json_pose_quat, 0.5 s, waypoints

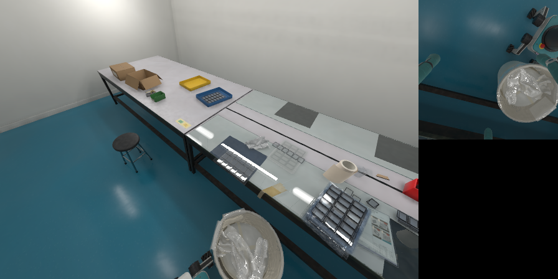R 353 -391 299, -1 0 -100, 0 100 0, 175, tips 0 -96 200, 83 48 200, -83 48 200. Base. Head 57 46. Camera 161 58 999, 38 59 -71, 84 -54 0
{"arm": {"position": [0.353, -0.391, 0.299], "rotation": [0.007, 0.000, -1.000, 0.000], "gripper": 0.175, "thumb": [0.000, -0.096, 0.200], "index": [0.083, 0.048, 0.200], "middle": [-0.083, 0.048, 0.200]}, "base": [0.000, 0.000, 0.000], "head": [0.999, 0.800]}

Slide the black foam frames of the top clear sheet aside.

{"arm": {"position": [0.352, -0.391, 0.248], "rotation": [0.004, 0.000, -1.000, 0.002]}}
